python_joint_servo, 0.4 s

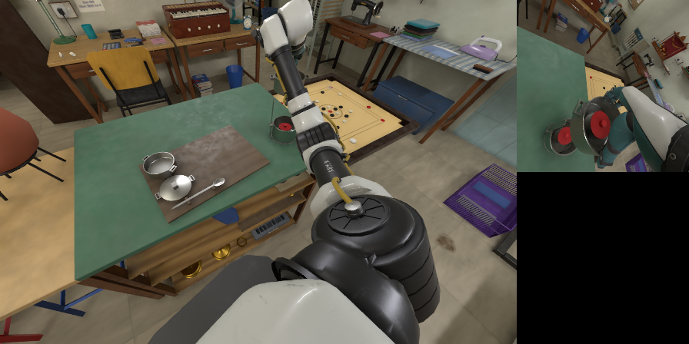R joints 50 46 82 11 -102 23, 489 -615 264, -8 -12 -99, 68 -73 3, 96, tips -8 -15 117, 23 102 123, 4 104 123, -14 100 119, -30 121 88. Torso joints 333. Base. Camera 69 -59 586, 43 -44 -79, -69 -73 3
arm.servo_j([0.881, 0.800, 1.433, 0.185, -1.779, 0.396])
arm.gripper.move(0.096)
arm.move_thumb(-0.008, -0.015, 0.117)
arm.move_index(0.023, 0.102, 0.123)
arm.move_middle(0.004, 0.104, 0.123)
arm.move_ring(-0.014, 0.100, 0.119)
arm.move_little(-0.030, 0.121, 0.088)
torso.move(0.333)
base.move(0.000, 0.000, 0.000)

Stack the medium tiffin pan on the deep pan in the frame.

arm.servo_j([0.624, 0.917, 1.561, 0.347, -1.696, 0.581])
arm.gripper.move(0.089)
arm.move_thumb(-0.008, 0.001, 0.120)
arm.move_index(0.022, 0.094, 0.125)
arm.move_middle(0.004, 0.095, 0.124)
arm.move_ring(-0.013, 0.089, 0.120)
